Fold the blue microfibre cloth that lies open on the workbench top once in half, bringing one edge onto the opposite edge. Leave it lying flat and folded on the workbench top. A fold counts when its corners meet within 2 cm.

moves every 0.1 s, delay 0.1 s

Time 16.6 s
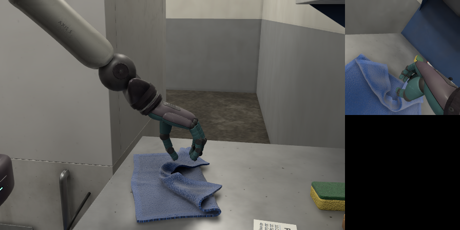C516 R505576435513599501599487511024t515528624i521567625m504566625r488566622l472569609e408468419

R542510507499501509500t500504500i500496500m500496500l501495500
R536516508499501507500i500496500
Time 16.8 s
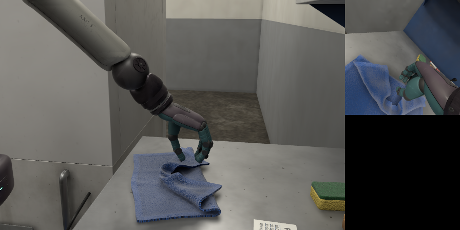C516 R511578436506600501599494511019t515530624i521564625m504563625r488563622l472566609e416467414

R520522510500500505500t500507498i500497499m500498499
R500521511500500503500t500501500i500498500m500499500
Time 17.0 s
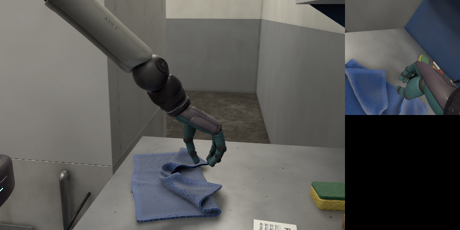C516 R518581437502600500599498511015t515532624i521562625m504561625r488562622l473564609e426469409

R485515512t501508498i500497499m500498499
R474508512t501514495i500493498m500496499
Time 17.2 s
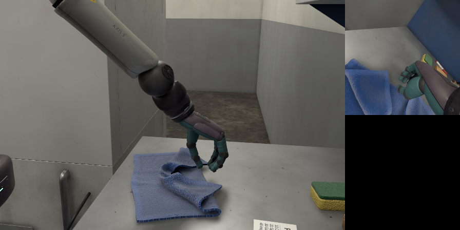C516 R517585440500600500599500511012t515534624i521561625m504561625r488562622l473563609e430472410

R468503513t500498501i500501501m500501501
R466500514t499493502m500502501
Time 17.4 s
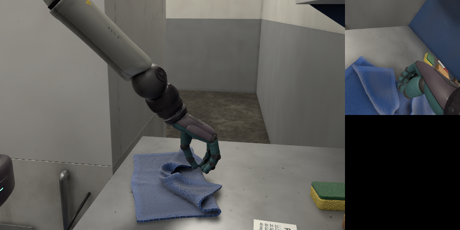C516 R513586442500600500599500511000t516543621i521557624m504559624r488562622l473563609e428472414

R465499515
R464500516
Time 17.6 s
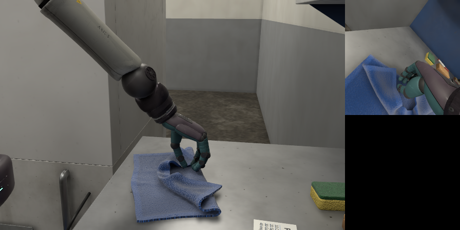C516 R507586444500600500599500511011t515535624i521561625m504561625r488562622l473563609e423471416

R463500516
R463499516
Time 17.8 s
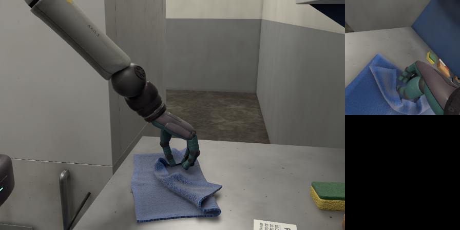C516 R501586447500600500599500511013t515533624i521561626m504561625r488562622l473563609e418471419

R462498516
R461495517
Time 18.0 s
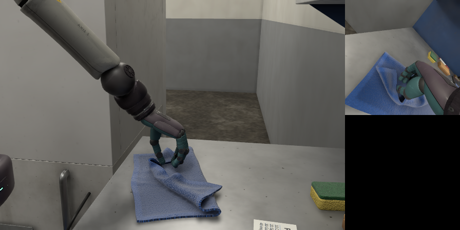C516 R495586450500600500599500511014t515533624i521561626m504561625r488562622l473563609e412470421

R460492518
R460489518
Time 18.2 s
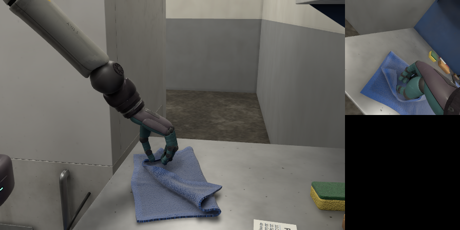C516 R488586453500600500599500511014t515533624i521561626m504561625r488562622l473563609e406470423

R462487516
R474482510
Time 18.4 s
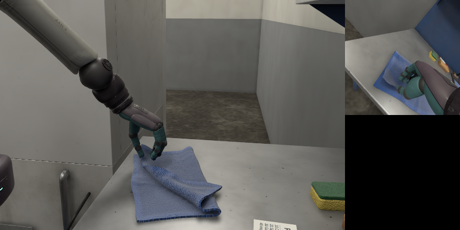C516 R481584457500600500599500511014t515533624i521561626m504561625r488562622l473563609e400469423

R490477503
R508476495
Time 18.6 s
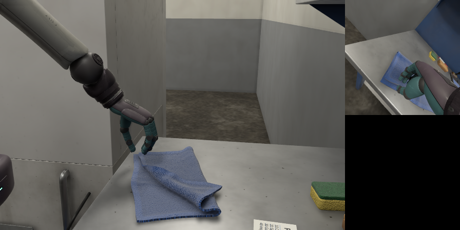C516 R476581459501600500599499511014t515533624i521561626m504561625r488562622l473563609e395468421

R519480490
R518487490
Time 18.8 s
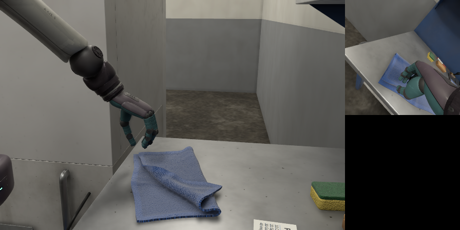C516 R478576458500600500599500511014t515533624i521561626m504561625r488562622l473563609e395465418

hold
R503497497
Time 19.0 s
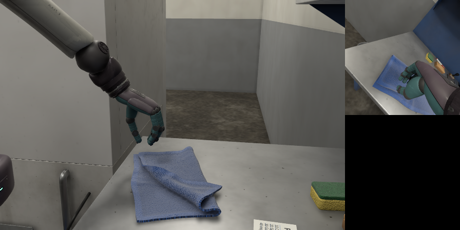C516 R482574456500600500599500511014t515533624i521561626m504561625r488562622l473563609e398464415

hold
hold
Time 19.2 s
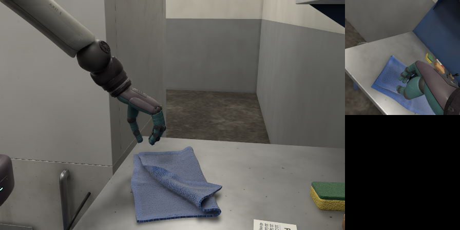C516 R482574456500600500599500511014t515533624i521561626m504561625r488562622l473563609e398464415

hold
R511500496500499500500
R522500493
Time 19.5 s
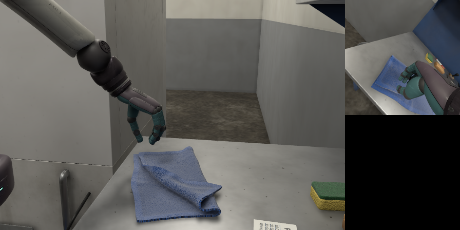C516 R482574456500600500599500511014t515533624i521561626m504561625r488562622l473563609e398464415

R532500490
R534501488
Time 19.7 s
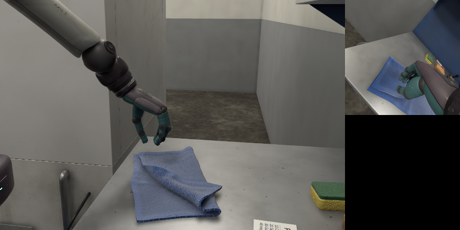C516 R487574455500600500599500511014t515533624i521561626m504561625r488562622l473563609e401464415

R535501486
R536502485
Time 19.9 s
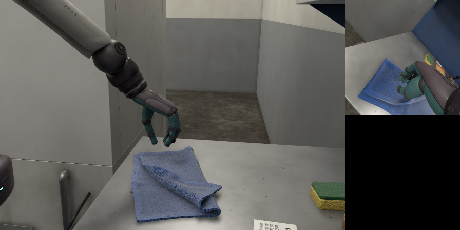C516 R493574453500600500599500512014t515533624i521561626m504561625r488562622l473563609e405465415

R537502483
R537504480
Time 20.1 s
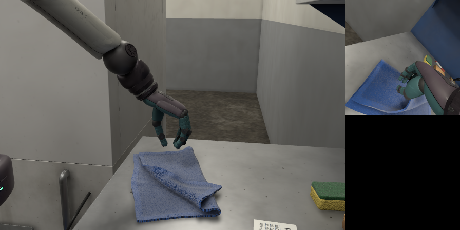C516 R499575450500600500599500512014t515533624i521561626m504561625r488562622l473563609e410466414

R537505477
R536508474
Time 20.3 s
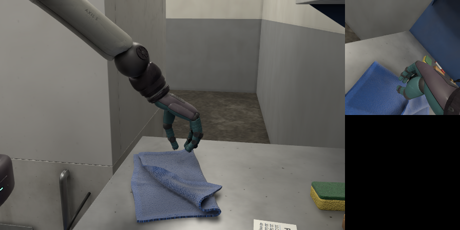C516 R506576447500600500599500512014t515533624i521561626m504561625r488562622l473563609e416467413

R533513474
R528518474
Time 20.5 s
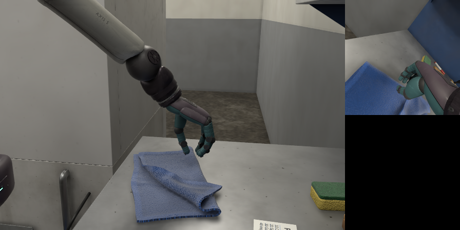C516 R512577443500600500599500512014t515533624i521561626m504561625r488562622l473563609e421468412

R517520475
R504519476
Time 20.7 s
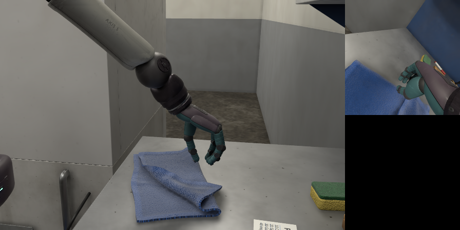C516 R517581438500600500599500512014t515533624i521561626m504561625r488562622l473563609e427470410

R490514478
R479508479
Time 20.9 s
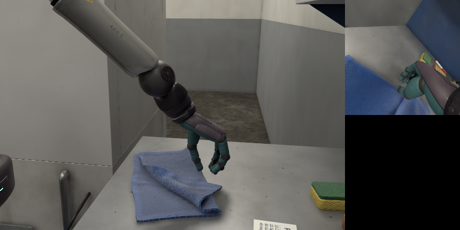C516 R518584434500600500599500512014t515533624i521561626m504561625r488562622l473563609e430471409

R473503480
R470501479
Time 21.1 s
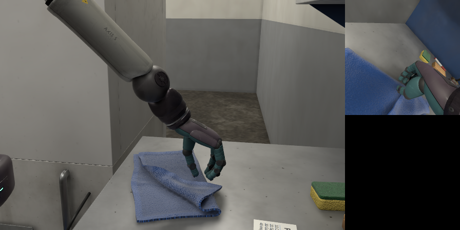C516 R514586431500600500599500512014t515533624i521561626m504561625r488562622l473563609e429470409

R470500477
R469499476
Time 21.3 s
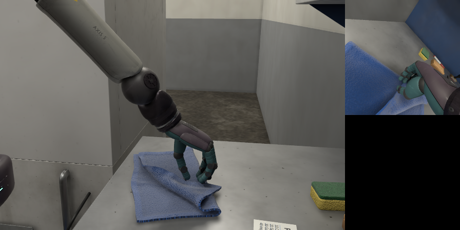C516 R509586427500600500599500512014t515533624i521561626m504561625r488562622l473563609e426468409

R468499475
R467499475
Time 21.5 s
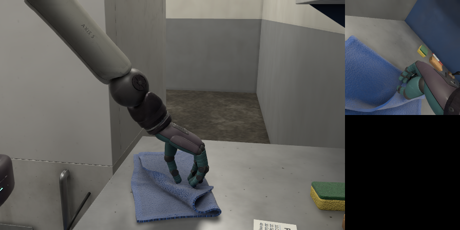C516 R504586423500600500599500512014t515533624i521561626m504561625r488562622l473563609e422466408

R466498474
R466496474
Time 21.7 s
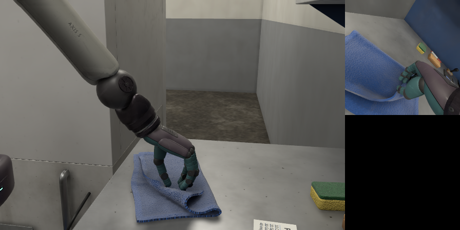C516 R499586419500600500599500511014t515533624i521561626m504561625r488562622l473563609e419465406

R465493474
R465490474
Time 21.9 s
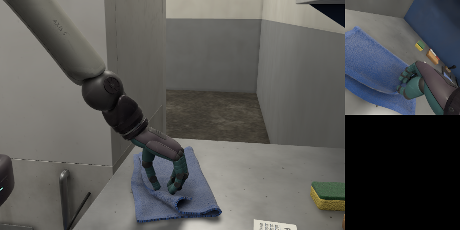C516 R493585414500600500599500512014t515533624i521561626m504561625r488562622l473563609e415463404

R466486474
R468483476
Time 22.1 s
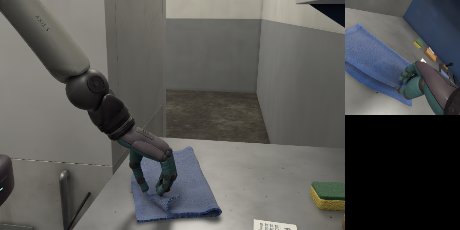C516 R487583410501600500599499511014t515533624i521561626m504561625r488562622l473563609e410460401

R472480483
R477478491
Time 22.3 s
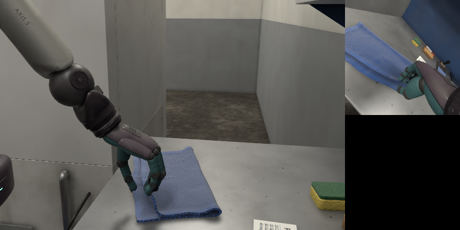C516 R482580406501600500599499511014t515533624i521561626m504561625r488562622l473563609e405458397

R484482496
hold
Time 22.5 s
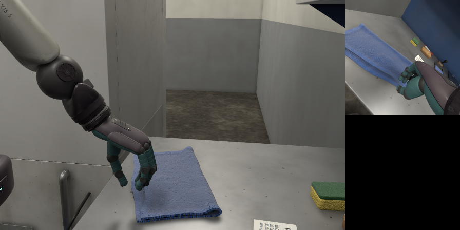C516 R478576405501600500599499511014t515533624i521561626m504561625r488562622l473563609e398456392

R496496499
hold
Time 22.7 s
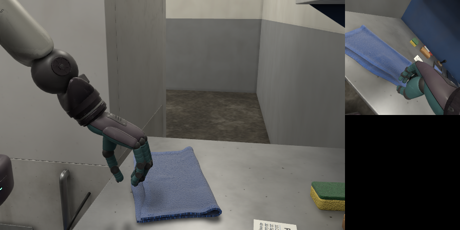C516 R477575404500600500599500511014t515533624i521561626m504561625r488562622l473563609e394455389

hold
hold
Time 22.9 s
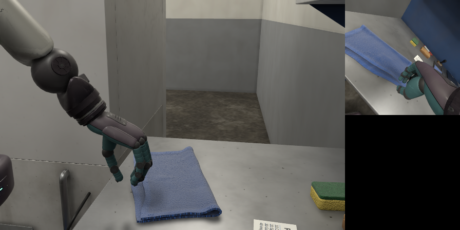C516 R476575404500600500599500511014t515533624i521561626m504561625r488562622l473563609e394455389

R499492499t500493500i500506500m500507500r500507500l500507500
R499484500t500481500i500518500m500515500r500514500l499516500e489497478
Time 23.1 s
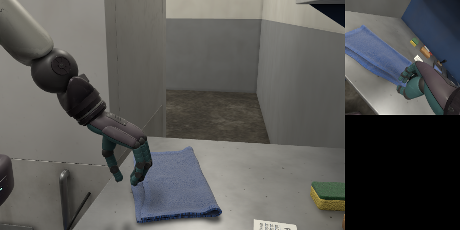C516 R476575404500600500599500511014t515533624i521561626m504561625r488562622l473563609e394455389

R497480501t500471500i500528500m500527500r500528500l499527500e490496464
R496482501500500501500l499520500e499497445
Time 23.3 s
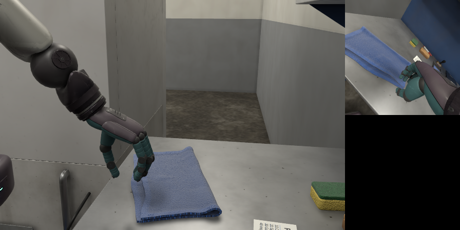C516 R476572405500600500599500512035t515522625i521572626m504571626r487571622l472574609e392455386

R497484502m500515499l501511499e508500437
R499484502500500499500l501504499
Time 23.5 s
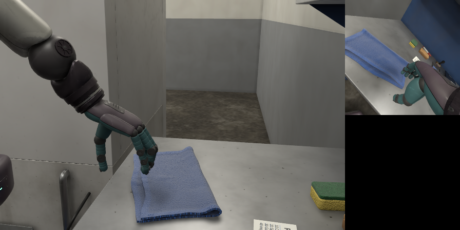C516 R475569405499600500599501512067t515505625i521588626m504587626r487588622l471590609e391454378

R499483502m500502500
R497481503r500501500e501505462
